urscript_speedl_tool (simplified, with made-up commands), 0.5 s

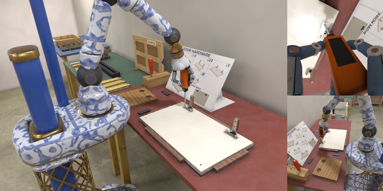R 180 434 1032, 27 95 15, 86 -30 40, 40, tips 0 -29 144, 27 17 145, -19 12 145. Base. Camera 610, -3 43 90, 100 8 0

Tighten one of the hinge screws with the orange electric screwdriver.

speedl(in_tool([0.001, -0.002, 0.006, 0.00, 0.00, 0.00]), a=5)
rq_move(211)
set_thumb([0.000, 0.000, 0.000])
set_index([0.000, 0.000, 0.000])
set_middle([0.000, 0.000, 0.000])
set_base([0.000, 0.000, 0.000])
